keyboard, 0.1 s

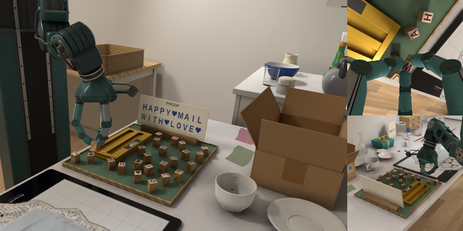R -168 320 660, 7 96 -26, -34 -22 -91, 14, tips 0 -11 150, 15 9 152, -15 9 152. Base. Camera 399, 3 35 94, 100 -8 0

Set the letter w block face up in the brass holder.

> f1 w2 k4 q10 j2 x14
